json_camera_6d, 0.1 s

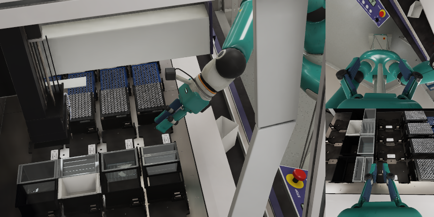R -1 36 1370, -69 61 38, -15 -64 76, 16. L 449 -233 1315, 8 76 64, -79 -35 51, 96. Camera 1014, -8 -76 -64
{"right": {"position": [-0.001, 0.036, 1.370], "rotation": [-0.703, -0.466, -0.537, -0.155, -0.636, 0.756], "gripper": 0.016}, "left": {"position": [0.449, -0.233, 1.315], "rotation": [-0.614, 0.545, -0.571, -0.786, -0.349, 0.511], "gripper": 0.096}}

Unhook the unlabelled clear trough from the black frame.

{"right": {"position": [-0.004, 0.056, 1.360], "rotation": [-0.677, -0.507, -0.533, -0.128, -0.633, 0.764], "gripper": 0.016}, "left": {"position": [0.449, -0.234, 1.315], "rotation": [-0.614, 0.545, -0.571, -0.785, -0.349, 0.511], "gripper": 0.096}}
